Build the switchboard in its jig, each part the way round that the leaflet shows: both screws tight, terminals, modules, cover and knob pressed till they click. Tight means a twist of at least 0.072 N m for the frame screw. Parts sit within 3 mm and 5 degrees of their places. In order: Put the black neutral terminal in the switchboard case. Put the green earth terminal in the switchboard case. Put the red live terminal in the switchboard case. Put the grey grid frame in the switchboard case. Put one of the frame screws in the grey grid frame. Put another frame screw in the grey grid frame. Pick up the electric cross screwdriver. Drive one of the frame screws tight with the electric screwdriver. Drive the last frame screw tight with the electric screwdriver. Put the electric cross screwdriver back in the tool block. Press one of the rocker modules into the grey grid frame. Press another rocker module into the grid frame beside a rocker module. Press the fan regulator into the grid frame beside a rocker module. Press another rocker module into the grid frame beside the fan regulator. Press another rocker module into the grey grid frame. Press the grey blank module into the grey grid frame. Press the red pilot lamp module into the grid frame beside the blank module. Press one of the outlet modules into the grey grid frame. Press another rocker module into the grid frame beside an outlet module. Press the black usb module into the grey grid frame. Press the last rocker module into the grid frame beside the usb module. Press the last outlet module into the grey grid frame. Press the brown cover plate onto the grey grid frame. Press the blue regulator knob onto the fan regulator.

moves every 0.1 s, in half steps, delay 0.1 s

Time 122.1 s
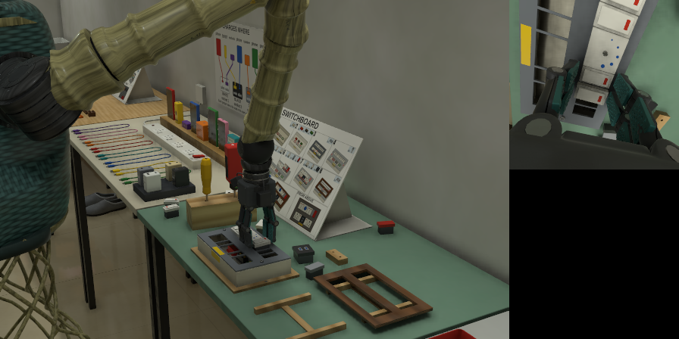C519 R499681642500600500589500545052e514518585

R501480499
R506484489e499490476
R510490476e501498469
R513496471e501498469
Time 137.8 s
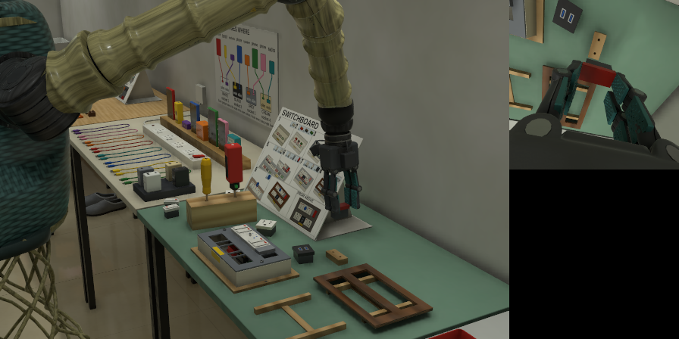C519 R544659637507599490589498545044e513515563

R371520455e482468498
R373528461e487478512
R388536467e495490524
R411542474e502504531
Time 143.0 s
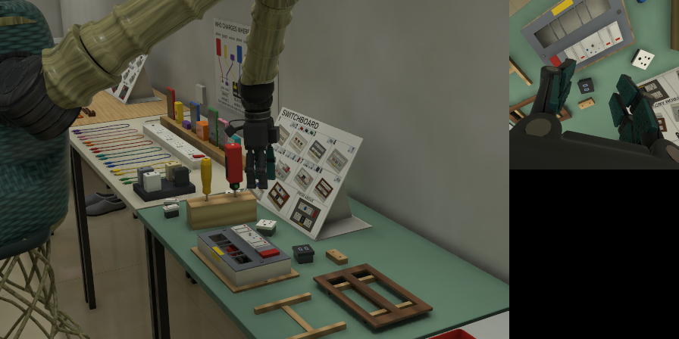C519 R501646660502600499518501598060e508506574

R480470633503462506500
R486460630501478504500
R490452629501492501500
R490448626e484502582
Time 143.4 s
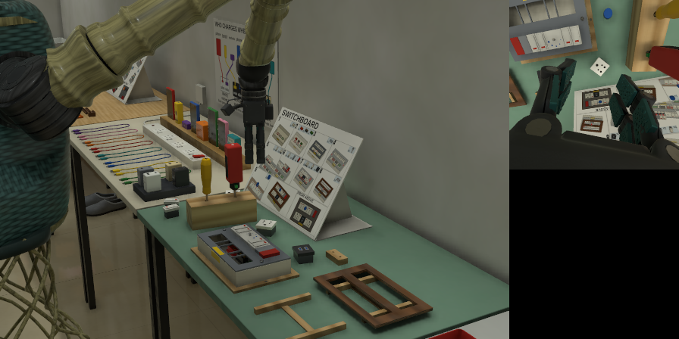C519 R498637688500600499499501600060e507508593

R489450624e483506580
R483462624e478510590
R469480627e473516601
R458498626e468524608
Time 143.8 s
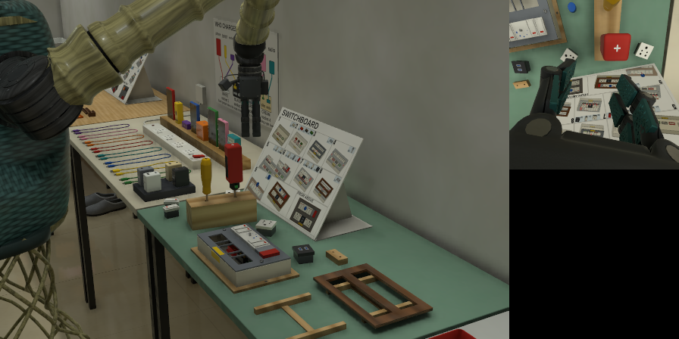C519 R494629715500600499499501600060e502510613

R452516624e465532611
R454546608e468546605
R460574591e473560598
R469602569e481572584
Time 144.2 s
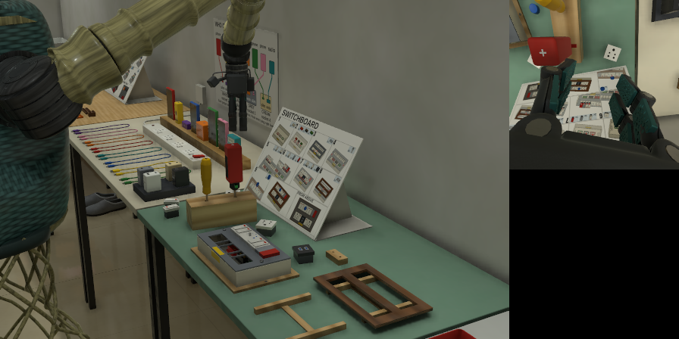C519 R485637739500600498499502600060e495520636

R479620551e487578570
R487630532e493584559
R491630520
R493620510
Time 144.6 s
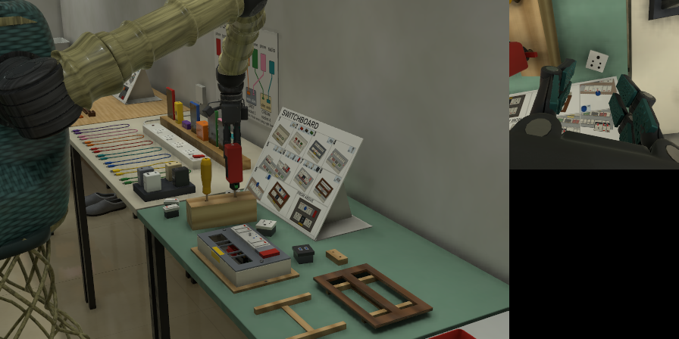C519 R481664747499600498499502600060e493538650

R497602503
R500578500
R500554497
R499528499e503520503
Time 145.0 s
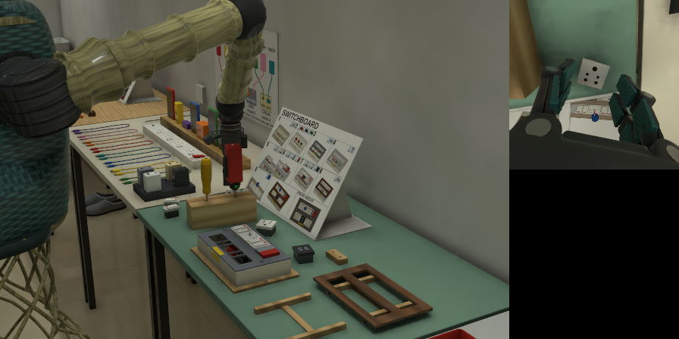C519 R481681748500600499499501600060e492549656

hold
hold
hold
hold
R501518499
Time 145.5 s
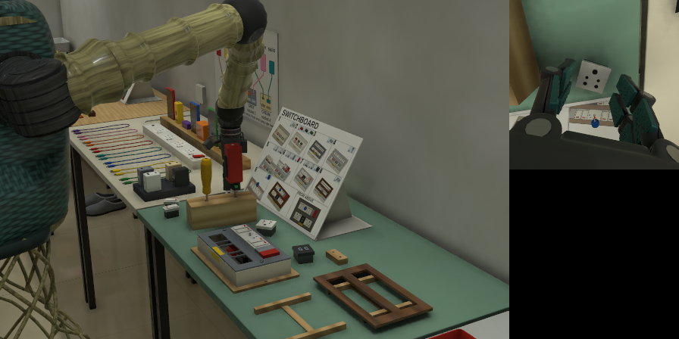C519 R481683748500600499499501600060e492550655

R503534497501502501500
R500534497
R501522499500500500476
R499510499
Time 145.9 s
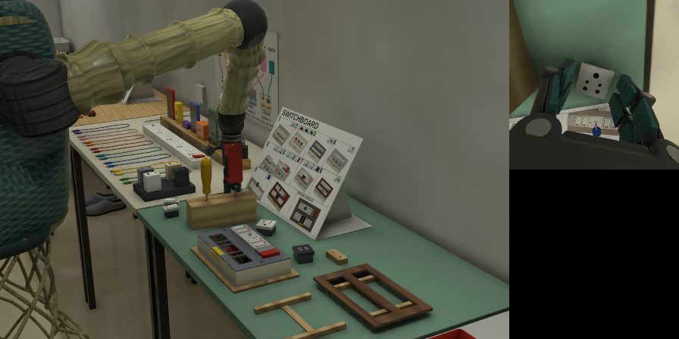C519 R481689747499600500500500600060e492554656

hold
hold
hold
hold
Re509508492
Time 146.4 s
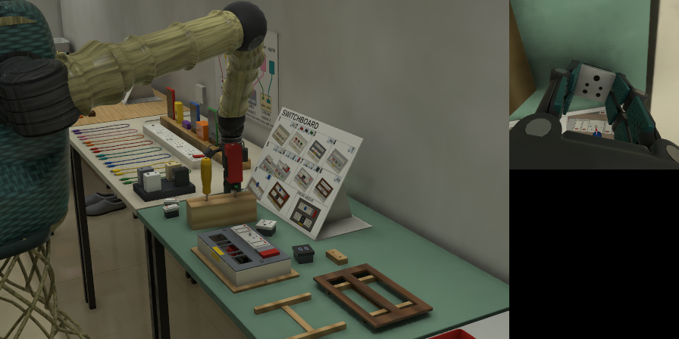C519 R481689747500600500500500600046e492554656

Re517518483
Re523530481
R500496500e520522481
R500480500e506488489
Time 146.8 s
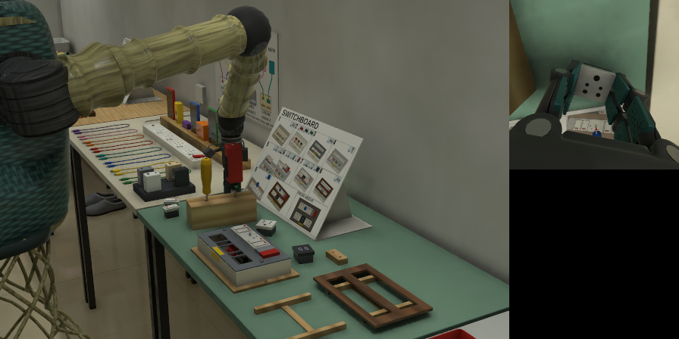C519 R481689747500600499500501600046e496559653

R493458498e499464493
R475434488
R450428474500500500500
R420440457e489426488
